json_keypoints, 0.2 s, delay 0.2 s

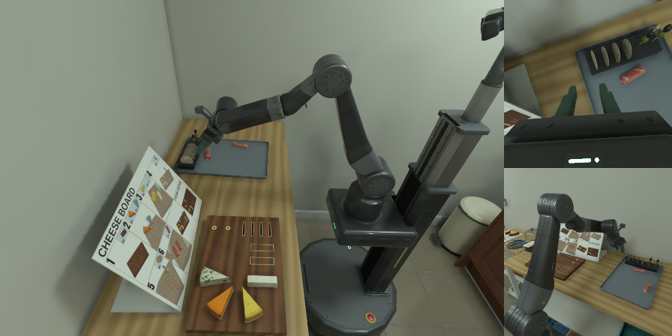R 726 -129 145, 50 -15 -85, -30 -95 -1, 38. Base. Camera 516 774 782, 0 -78 -63, -100 -2 2
{"arm": {"points": [665.9, -110.1, 247.2, 735.0, -100.8, 145.3, 717.4, -156.3, 144.9]}, "base": [0.0, 0.0, 0.000]}

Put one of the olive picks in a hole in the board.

{"arm": {"points": [715.2, -189.5, 250.1, 781.5, -213.3, 148.7, 741.4, -255.4, 149.0]}}
